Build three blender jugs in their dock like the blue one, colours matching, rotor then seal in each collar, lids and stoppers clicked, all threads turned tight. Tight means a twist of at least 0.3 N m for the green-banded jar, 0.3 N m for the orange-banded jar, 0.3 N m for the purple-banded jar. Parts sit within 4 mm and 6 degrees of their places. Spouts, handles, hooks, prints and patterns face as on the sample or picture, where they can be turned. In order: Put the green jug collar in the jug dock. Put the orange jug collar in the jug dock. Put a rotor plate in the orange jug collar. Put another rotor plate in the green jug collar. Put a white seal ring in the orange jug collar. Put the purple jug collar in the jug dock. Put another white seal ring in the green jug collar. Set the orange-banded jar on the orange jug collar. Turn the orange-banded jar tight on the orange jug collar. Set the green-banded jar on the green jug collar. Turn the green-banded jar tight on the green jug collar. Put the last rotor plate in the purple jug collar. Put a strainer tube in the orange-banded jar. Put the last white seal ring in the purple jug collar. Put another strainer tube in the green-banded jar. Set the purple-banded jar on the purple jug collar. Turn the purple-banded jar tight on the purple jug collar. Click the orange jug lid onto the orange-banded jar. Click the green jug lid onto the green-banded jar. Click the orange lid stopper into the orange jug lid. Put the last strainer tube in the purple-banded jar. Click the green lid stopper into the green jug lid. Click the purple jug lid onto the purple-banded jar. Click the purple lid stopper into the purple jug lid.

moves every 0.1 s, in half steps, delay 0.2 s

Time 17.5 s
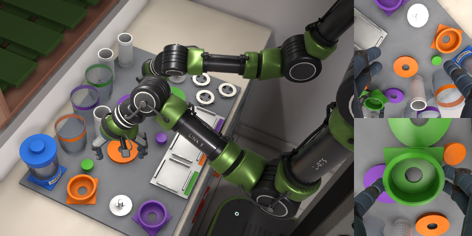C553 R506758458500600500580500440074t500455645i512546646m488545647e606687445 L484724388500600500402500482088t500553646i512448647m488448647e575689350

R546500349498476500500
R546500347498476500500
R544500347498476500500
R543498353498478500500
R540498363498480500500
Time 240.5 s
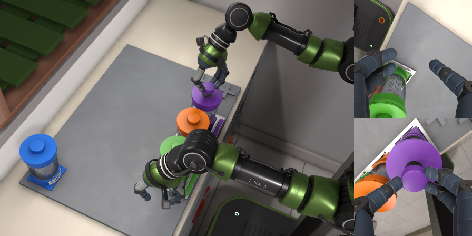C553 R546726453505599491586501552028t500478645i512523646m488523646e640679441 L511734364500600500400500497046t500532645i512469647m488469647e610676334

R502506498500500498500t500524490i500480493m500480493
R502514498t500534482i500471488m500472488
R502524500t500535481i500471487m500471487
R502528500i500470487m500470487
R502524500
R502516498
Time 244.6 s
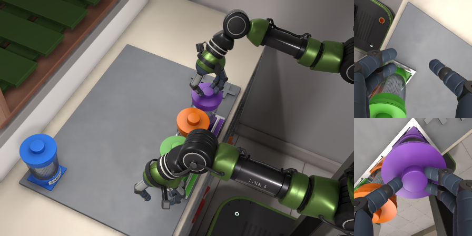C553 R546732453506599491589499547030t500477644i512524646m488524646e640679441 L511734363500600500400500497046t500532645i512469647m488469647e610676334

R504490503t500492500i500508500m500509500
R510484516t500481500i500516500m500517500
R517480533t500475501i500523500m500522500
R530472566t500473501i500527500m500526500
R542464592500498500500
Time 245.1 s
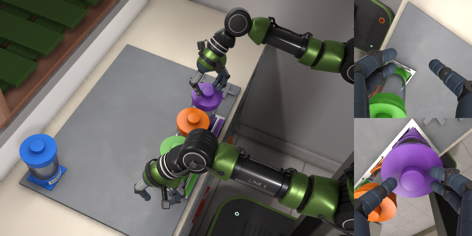C553 R547730456505599491589500546062t500460645i512538647m488539647e641679440 L511734364500600500400500497046t500532645i512469647m488469647e610676334

R551458611t500489500i500511500
R551456613
R542464594500498498500
R530474566
R517486535
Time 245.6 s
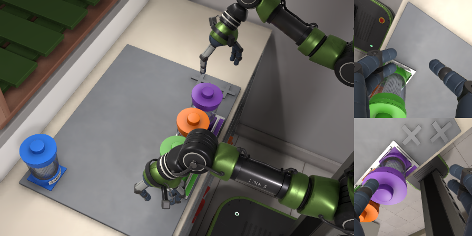C553 R557722477505599491588500547100t500441646i512558647m488558647e637679439 L511734364500600500400500497046t500532645i512469647m488469647e610676334

R508494513
hold
hold
hold
hold
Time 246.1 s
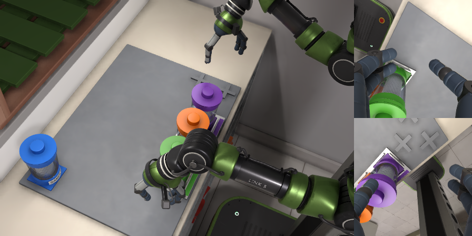C553 R558720482506599491588499547100t500441646i512558647m488558647e635679440 L511734364500600500400500497046t500532645i512469647m488469647e610676334

hold
R500498500
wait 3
R502498498
hold
hold
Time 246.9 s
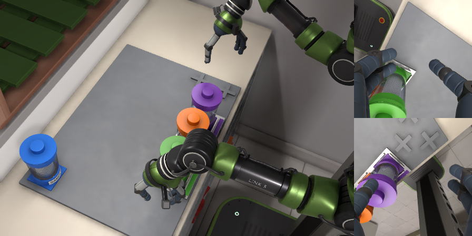C553 R558720482506599491588499547100t500441646i512558647m488558647e635679440 L511734364500600500400500497046t500532645i512469647m488469647e610676334

hold
hold
hold
hold
hold
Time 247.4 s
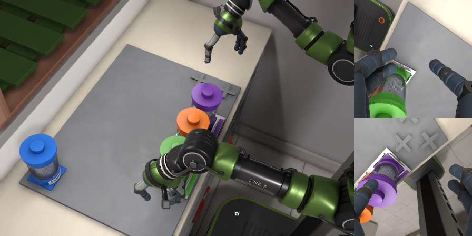C553 R558720482506599491588499547100t500441646i512558647m488558647e635679440 L511734364500600500400500497046t500532645i512469647m488469647e610676334

done
